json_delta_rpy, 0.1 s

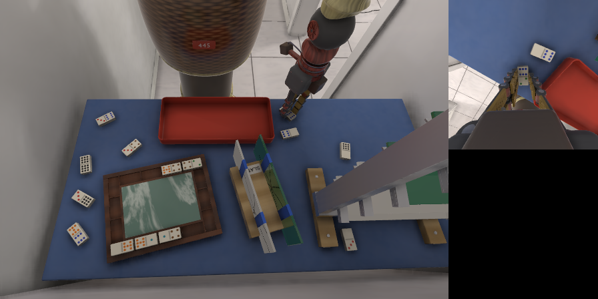R 329 248 787, 0 0 -100, 59 -81 0, 24. Base. Camera 719 15 1374, -41 5 -91, 5 100 4

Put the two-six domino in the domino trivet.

{"arm": {"position": {"x": 0.2, "y": 0.1, "z": 2.8}, "grip": 0.11}}
